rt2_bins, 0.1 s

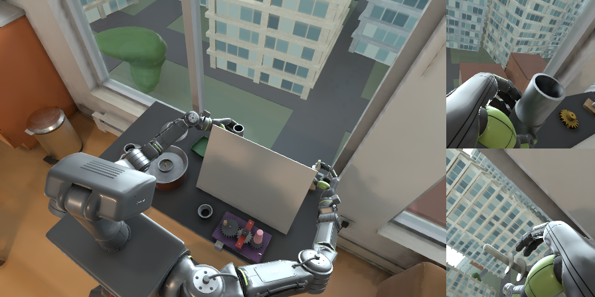R 695 -305 123, 46 88 -8, 89 -46 -1, 50, tips 15 14 124, 24 79 125, 6 79 125, -10 40 66, -22 39 60. L 668 57 102, -7 -84 -54, -100 8 0, 43, tips 15 -18 124, 21 -76 125, 4 -75 125, -12 -70 122, -28 -71 109. Base. Camera -33 -321 1111, 50 32 -81, 55 -84 1

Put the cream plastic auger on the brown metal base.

0 128 128 128 128 128 128 122 128 128 128 128 128 128 128 128 128 128 128 128 128 128 128 128 129 135 128 128 130 179 128 128 128 128 128 128 128 128 128 128 128 128 128 128 128 128 128 128
